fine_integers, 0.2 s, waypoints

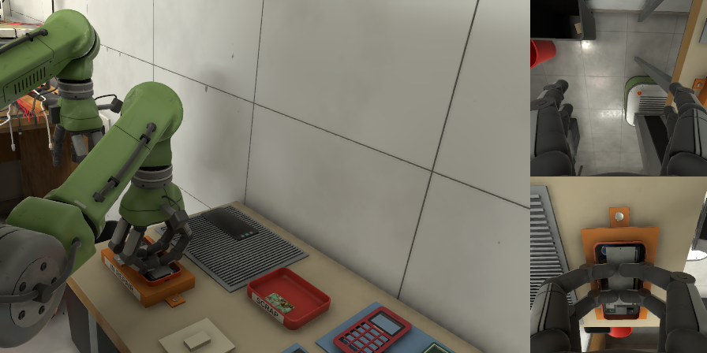R 418 26 765, 1 0 -100, -100 0 -1, 3, tips 18 -11 127, 18 8 126, -18 9 126, -18 -8 127. L 421 299 827, 0 0 -100, 0 -100 0, 126, tips 18 74 147, 18 -74 147, -18 -74 147, -18 74 147. Base. Camera 103 -520 1205, 65 65 -40, 73 -67 10
41848,2560,76540,-22115,22176,-82,264,1846,-1061,12679,1842,803,12633,-1842,867,12624,-1842,-818,12653,42068,29917,82660,-31407,-7,-35,12610,1842,7399,14658,1842,-7407,14654,-1842,-7407,14654,-1842,7406,14655,0,0,0

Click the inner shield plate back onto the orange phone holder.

41531,2409,75453,-22182,22255,1,1089,1846,-1361,12979,1842,1348,13029,-1842,1360,13031,-1842,-1331,13057,42126,29932,82638,-31402,-7,-31,12610,1842,7399,14658,1842,-7408,14653,-1842,-7408,14653,-1842,7406,14654,-5,11,0
